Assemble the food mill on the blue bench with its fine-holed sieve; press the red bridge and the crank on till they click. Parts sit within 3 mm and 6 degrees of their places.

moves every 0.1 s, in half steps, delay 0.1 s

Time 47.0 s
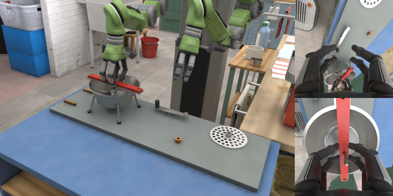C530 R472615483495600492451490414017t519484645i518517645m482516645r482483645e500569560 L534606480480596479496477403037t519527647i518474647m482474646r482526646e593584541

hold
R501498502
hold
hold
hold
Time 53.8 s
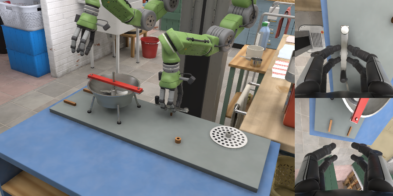C530 R435597515473592472488468406038t519473646i518527647m482526646r482474647e499578581 L527634475508600496451501413013t519515646i518486646m482486646r482514646e579583529

L475428505
L469418507502500501500
L462410507501500502500
L460406507
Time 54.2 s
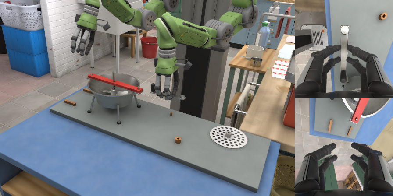C530 R435597515473592472488468406038t519473646i518527647m482526646r482474647e499578581 L522620476508600497451501413013t519515646i518486646m482486646r482514646e574575526

L453410509501500502500
Re498502499 L443420510501500502500e459426483
L430432510501500504500
L421446512501500504500
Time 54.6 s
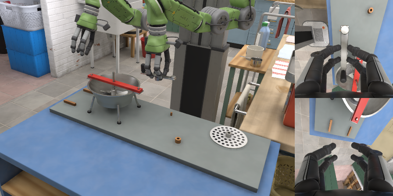C530 R435597515473592472489468406038t519473646i518527647m482526646r482474647e498578581 L511601477506600497451501413013t519515646i518486646m482486646r482514646e567561523

R501502502500498500500 L412464515503502505500
L406478515502502507500
L406490515502500509500
R504498501 L410496514500500508500
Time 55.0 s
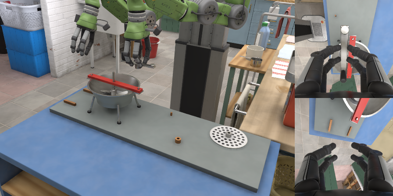C530 R435597515473592472489468406038t519473646i518527647m482526646r482474647e498578581 L492593480504600499450501413013t519515646i518486646m482486646r482514646e553553519

L423500514
L440506513500500506500
L465512506
L487518502
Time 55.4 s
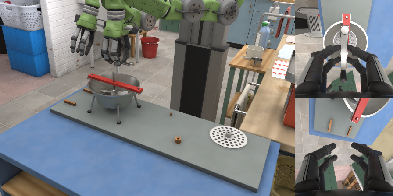C530 R435597515473592472489468406038t519473646i518527647m482526646r482474647e499578581 L474593483501600499450500413013t519515646i518486646m482486646r482514646e540551517

L499514502
L502506501
L502502501
L504500501499500502500
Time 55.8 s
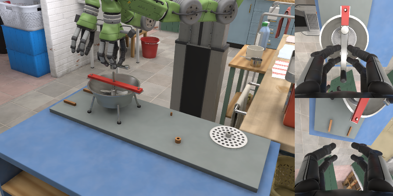C530 R435597515473592472489468406038t519473646i518527647m482526646r482474647e499578581 L472596483500600499450499413013t519515646i518486646m482486646r482514646e539553517

hold
hold
hold
hold
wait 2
